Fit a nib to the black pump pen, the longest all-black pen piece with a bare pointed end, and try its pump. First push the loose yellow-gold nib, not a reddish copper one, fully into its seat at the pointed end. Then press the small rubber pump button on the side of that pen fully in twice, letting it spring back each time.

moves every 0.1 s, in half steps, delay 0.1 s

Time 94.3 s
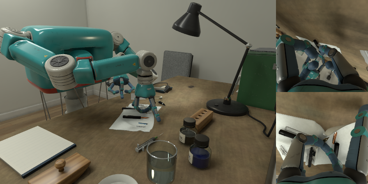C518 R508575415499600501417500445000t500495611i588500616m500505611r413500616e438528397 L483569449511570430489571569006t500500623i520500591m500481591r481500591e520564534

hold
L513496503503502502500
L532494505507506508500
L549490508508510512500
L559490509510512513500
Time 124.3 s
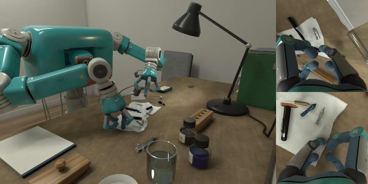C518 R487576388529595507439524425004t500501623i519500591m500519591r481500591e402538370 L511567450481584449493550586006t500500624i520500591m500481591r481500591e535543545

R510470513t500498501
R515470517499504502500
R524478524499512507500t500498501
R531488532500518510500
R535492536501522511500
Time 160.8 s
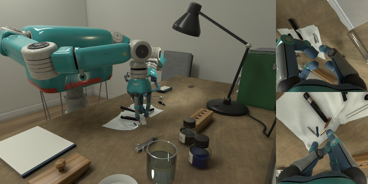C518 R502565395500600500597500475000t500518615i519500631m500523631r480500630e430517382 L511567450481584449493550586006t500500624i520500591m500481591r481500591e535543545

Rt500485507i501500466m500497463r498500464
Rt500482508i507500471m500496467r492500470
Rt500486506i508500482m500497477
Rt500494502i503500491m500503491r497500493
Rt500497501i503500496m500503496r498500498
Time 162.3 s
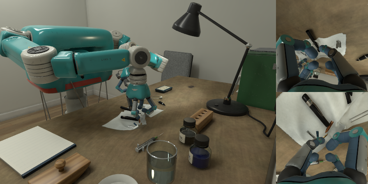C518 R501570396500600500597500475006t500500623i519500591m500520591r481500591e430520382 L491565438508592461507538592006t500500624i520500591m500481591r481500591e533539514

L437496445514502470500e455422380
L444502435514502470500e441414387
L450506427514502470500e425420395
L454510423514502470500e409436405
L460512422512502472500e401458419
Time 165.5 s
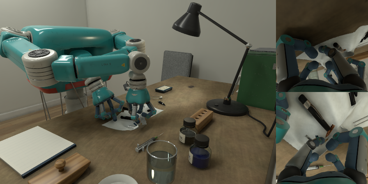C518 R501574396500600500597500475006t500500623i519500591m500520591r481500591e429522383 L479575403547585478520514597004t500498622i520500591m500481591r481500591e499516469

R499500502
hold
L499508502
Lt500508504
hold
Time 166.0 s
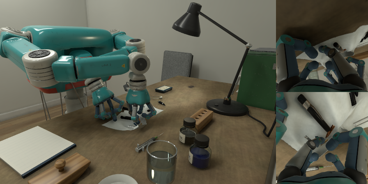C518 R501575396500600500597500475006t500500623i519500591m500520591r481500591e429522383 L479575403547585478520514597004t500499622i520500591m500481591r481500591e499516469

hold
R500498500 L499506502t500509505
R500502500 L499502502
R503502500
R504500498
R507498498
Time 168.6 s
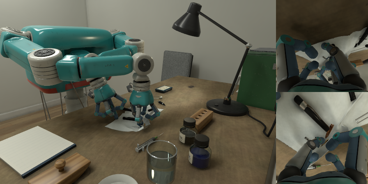C518 R504576395500600500597500475006t500500623i519500591m500520591r481500591e432522385 L480573402541590489497514599013t500507626i520500591m500481591r481500591e497516468

L501498498501488506500t500497499
L500498500
L499498502500498500500
hold
hold
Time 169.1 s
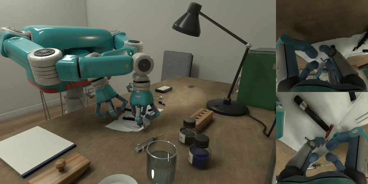C518 R504576395500600500597500475006t500500623i519500591m500520591r481500591e432522385 L481573401536593494484513598006t500500624i520500591m500481591r481500591e496518468

L500498500492500501500
L500500500486500502500
L502500501483498502500
L500502500483498502500
L499504502
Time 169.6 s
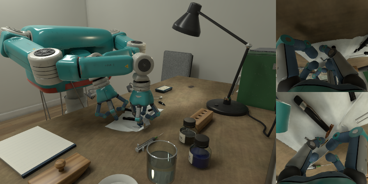C518 R504576395500600500597500475006t500500623i519500591m500520591r481500591e432522385 L481573401535592486483521596006t500500624i520500591m500481591r481500591e500519470

L497506500
L497506500
L499506502
hold
hold
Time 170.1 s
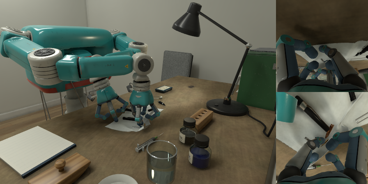C518 R504576395500600500597500475006t500500623i519500591m500520591r481500591e432522385 L481575401535592482482525595005t500499623i520500591m500481591r481500591e501520471

hold
Lt500502501
hold
Lt500503501
hold
R500498500
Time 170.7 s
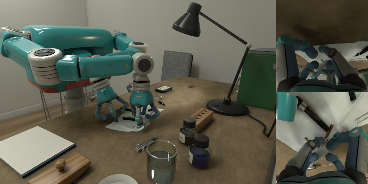C518 R504576395500600500597500475006t500500623i519500591m500520591r481500591e432522385 L481575401535592482482525595004t500499622i520500591m500481591r481500591e501520471

R503496500 Lt500503502
R504496498
R507496498
R508498496 Lt500504502
R507498498
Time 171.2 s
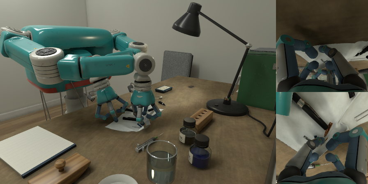C518 R505575394500600500597500475006t500500623i519500591m500520591r481500591e433521386 L481575401535592482482525595005t500499622i520500591m500481591r481500591e501520471

R506496499
Lt500504503
hold
R497498500
Lt500505503
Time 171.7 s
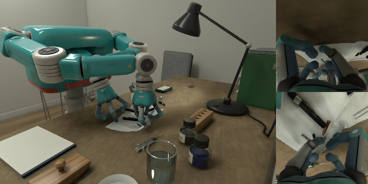C518 R506575394500600500597500475006t500500623i519500591m500520591r481500591e434521388 L481575401535592482482525595005t500499623i520500591m500481591r481500591e501520471

hold
hold
Lt500506502
L500502500500500500500
R500498500
R502498501
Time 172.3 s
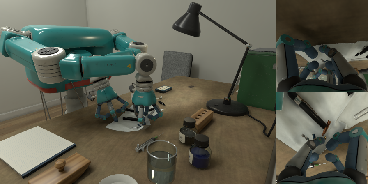C518 R506575394500600500597500475006t500500623i519500591m500520591r481500591e434521387 L481575401535592482482525595006t500500623i520500591m500481591r481500591e501520471

R504498501 Lt500505503
R506498499
R507498498
R507498498t500501500
hold
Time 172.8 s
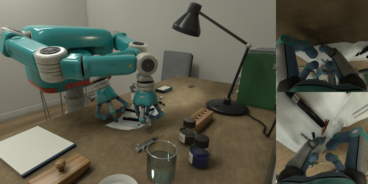C518 R507575394500600500597500475007t500499623i519500591m500520591r481500591e435520389 L481575401535592482482526595006t500500623i520500591m500481591r481500591e501520471

hold
R500500500
Rt500501499
hold
hold
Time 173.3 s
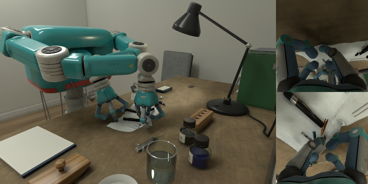C518 R508575393500600500597500475006t500500623i519500591m500520591r481500591e436520390 L481575401535592482482526595006t500500623i520500591m500481591r481500591e501520471

hold
hold
Lt500505503
R500498500
R500494500
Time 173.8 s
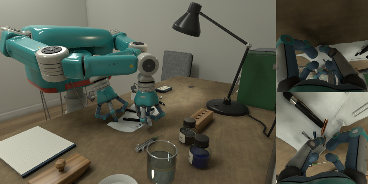C518 R508576393500600500597500475006t500500623i519500591m500520591r481500591e436520390 L481575401535592482482526595006t500500623i520500591m500481591r481500591e501520471

R499488502 Lt500506503
R496480502
R492472501
R489468501 L500502503
R484466500
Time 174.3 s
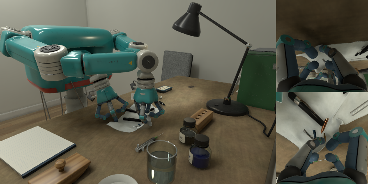C518 R508573393500600500597500475006t500500623i519500591m500520591r481500591e435519388 L481575401535592482482526595006t500500623i520500591m500481591r481500591e501520471

R486470502
R492484501
hold
R499498502
hold
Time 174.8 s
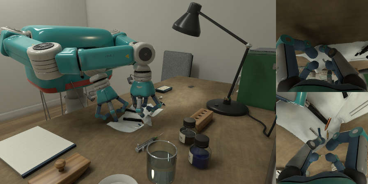C518 R505567393500600500597500475006t500500623i519500591m500520591r481500591e433517385 L481575401535592482482526595005t500500623i520500591m500481591r481500591e501520471

Lt500506504
L496500505
L493500509
L489500511t500507503
L486502514t500506502
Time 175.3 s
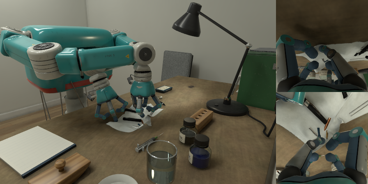C518 R505567394500600500597500475006t500500623i519500591m500520591r481500591e433517385 L480575401535592482482526595005t500499624i520500591m500481591r481500591e501520471

L484502518
L484500518t500507503
L485500516
L489500511t500506503
L494502508
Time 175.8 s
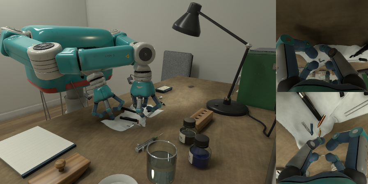C518 R505567394500600500597500475006t500500623i519500591m500520591r481500591e433517385 L477575405535592482482526595007t500501624i520500591m500481591r481500591e502520471

hold
hold
hold
Lt500506502
L499500502
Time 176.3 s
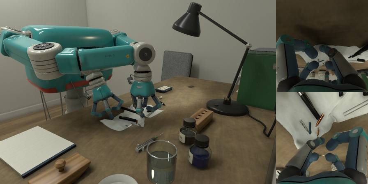C518 R505567394500600500597500475006t500500623i519500591m500520591r481500591e433517385 L476575406535592482482526595006t500500623i520500591m500481591r481500591e502520471

R499498502501506498500 L499492502
R499498502503512500500 L499482502t500505503
R496498502502518501500 L502472504t500501501
R496498502502524501500 L507468508502502501500t500496499
R494498501504528501500 L524476519504508501500t500495498e529496515
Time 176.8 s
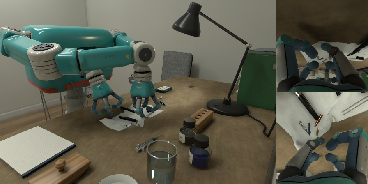C518 R505567394500600501594501467006t500500623i519500591m500520591r481500591e433518385 L476572406535592482482525595011t500506626i520500591m500481591r481500591e503519471

R494500501504532501500e497500495 L540486529508514503500t500496498
R496500502504532501500 L550494537509518505500
R496498502503532500500 L550498537509518505500
R494500501503532502500 L537508524507514501500
R496500499503534502500 L523516510504508501500
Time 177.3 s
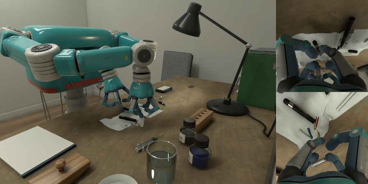C518 R504568394500600504581503441006t500500623i519500591m500520591r481500591e431519384 L486569414530594484494519598006t500500623i520500591m500481591r481500591e515517479

R496500502504534501500 L510518500
R494498501503532500500 L506514499
R494498501503532500500 L501508498
R496500502504532501500
R496500502504528501500
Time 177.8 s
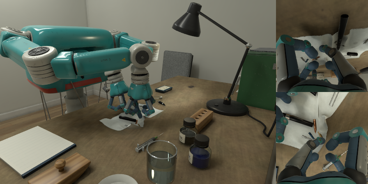C518 R503568394501600508559506419006t500500623i519500591m500520591r481500591e430521383 L490573414529594485497517599006t500500623i520500591m500481591r481500591e516519481

R496498502502524501500
R496498502502520501500
R496498502503516500500
R497498500501510498500
R499498502500506500500
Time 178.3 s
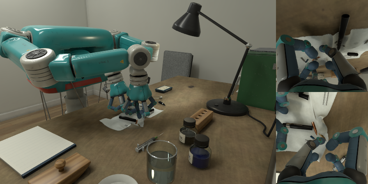C518 R502569394502599510540509409006t500500623i519500591m500520591r481500591e429522382 L490573414529594485497517599006t500500623i520500591m500481591r481500591e516519481

R497504508 L499502502
R494508511 L499506502
R493510509500500500500 L499508502
R495508506 L499506502
hold
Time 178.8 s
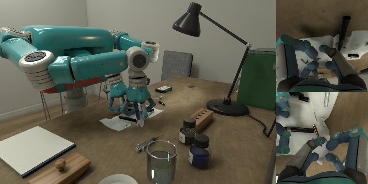C518 R501571396502599510537509407006t500500623i519500591m500520591r481500591e428524382 L490575414529594485497517599006t500500623i520500591m500481591r481500591e516520481

hold
R499498502
hold
R499498502
R500504503
R501512506 Lt500502501
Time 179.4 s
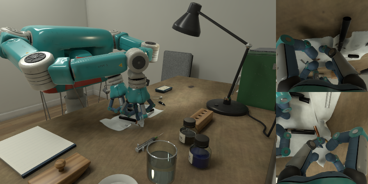C518 R501572396502599510537509407006t500500623i519500591m500520591r481500591e428525382 L490575414529594485497517599005t500499622i520500591m500481591r481500591e516520481

R499512504
R499510502 Lt500502502
R500506500
R500502500
R501500496
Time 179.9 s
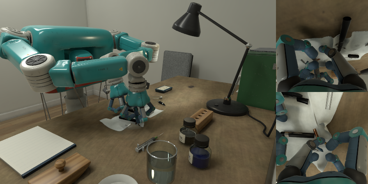C518 R501575397502599510537509407006t500500623i519500591m500520591r481500591e428526383 L490575414529594485497517599005t500499623i520500591m500481591r481500591e516520481

R501498493 Lt500503502
R502496494
R503496492
R503496492
R502496491 Lt500504501
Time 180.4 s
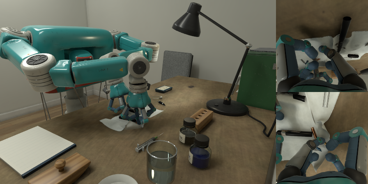C518 R502575395502599510537509407006t500500623i519500591m500520591r481500591e428526383 L490575414529594485497517599005t500499623i520500591m500481591r481500591e516520481

hold
hold
Lt500504502
L499502502
R500498500
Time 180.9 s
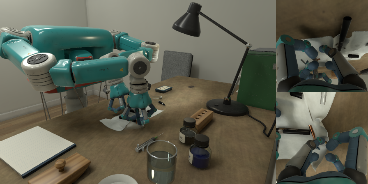C518 R502575394502599510537509408006t500500623i519500591m500520591r481500591e429526383 L490575414529594485497517599005t500500623i520500591m500481591r481500591e516520481

R501498498
R504498495
R503498492
R503498492
R505496491
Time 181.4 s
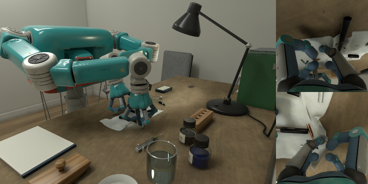C518 R503575393502599510537509407006t500500623i519500591m500520591r481500591e429525384 L490575414529594485497517599005t500500623i520500591m500481591r481500591e516520481

R505496491
hold
Lt500504503
hold
Lt500505503
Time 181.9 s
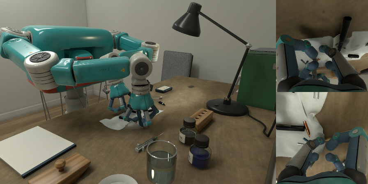C518 R504575391502599510537509407006t500500623i519500591m500520591r481500591e430524384 L490575414529594485497517599005t500500623i520500591m500481591r481500591e516520481

hold
hold
R500498500
R501498498
R504498498
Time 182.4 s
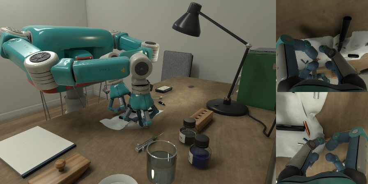C518 R504575391502599510537509407006t500500623i519500591m500520591r481500591e430524384 L490575414529594485497517599005t500499623i520500591m500481591r481500591e516520481

R507498498
R510496497
R510496497 Lt500506502
R506494499
R500490500
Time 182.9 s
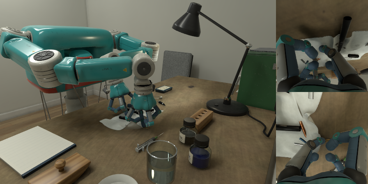C518 R506575390502599510537509407006t500500623i519500591m500520591r481500591e432523386 L490575414529594485497517599005t500500623i520500591m500481591r481500591e516520481

R493480499
R484470498 L499502502
R480466497e481486475 Lt500505503
R478466495 Lt500504503
R482472496
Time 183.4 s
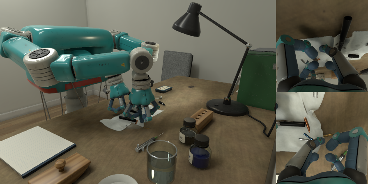C518 R504571390502599510537509407006t500500623i519500591m500520591r481500591e430521383 L490575414529594485497517599006t500500623i520500591m500481591r481500591e516520481

hold
hold
hold
L499502502
L499496502
L499486502
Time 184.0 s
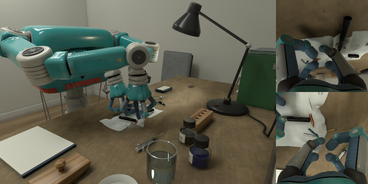C518 R501567389502599510537509407006t500500623i519500591m500520591r481500591e428520381 L490575414529594485497517599006t500500623i520500591m500481591r481500591e516520481

L500476503t500504502
L503468505t500499499
L517472514500500503500t500497498
L533480526501500506500t500496498e534500532
L553490539498500509500e550508553
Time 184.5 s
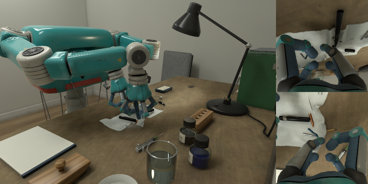C518 R501567389502599510537509407006t500500623i519500591m500520591r481500591e428520381 L491569416528595485497517599008t500502624i520500591m500481591r481500591e518517482

L565496547498502512500e558508569
L561498546498502512500
L545502536498500509500
L527512521499500504500
L511518509
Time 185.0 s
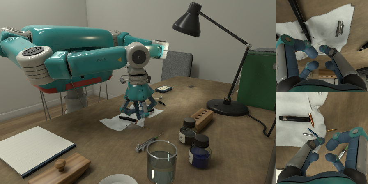C518 R502567389502599510537509407006t500500623i519500591m500520591r481500591e428520381 L506569426519597483496518598006t500500623i520500591m500481591r481500591e531518498

L503518502
L500516500
L499514502
L499512502
L499506504
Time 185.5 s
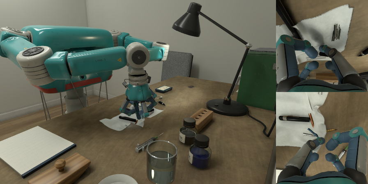C518 R502567389502599510537509407006t500500623i519500591m500520591r481500591e428520381 L508574427519597483496518598006t500500623i520500591m500481591r481500591e532521500

L501500508
L502498514
L501498518t500502501
L503498522t500503501
L504498524
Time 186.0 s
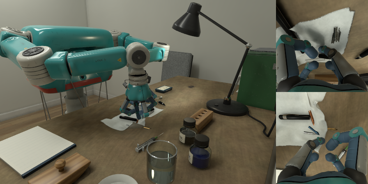C518 R502567389502599510537509407006t500500623i519500591m500520591r481500591e428520381 L508575430519597483496518598004t500498622i520500591m500481591r481500591e533522502

L504498524t500503502
L503498522t500503502
L504498521
L504498518
L501498511t500504502
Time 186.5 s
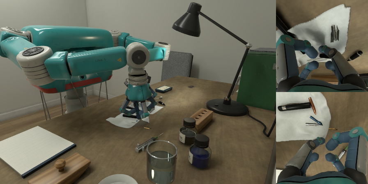C518 R502567389502599510537509407006t500500623i519500591m500520591r481500591e428520381 L509575435519597483497518598005t500499623i520500591m500481591r481500591e536521507

hold
hold
Lt500504502
hold
R498494503497498500500
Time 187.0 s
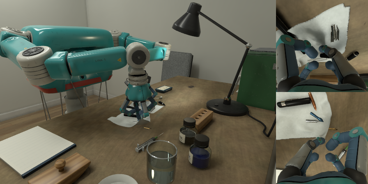C518 R501567389502599510537509407006t500500623i519500591m500520591r481500591e428520381 L509575437519597483496518598005t500499623i520500591m500481591r481500591e536521508

R495488506494492501500
R493482509492484501500
R489480511489480501500
R483484515489476501500 Lt500504503
R481490518492470501500
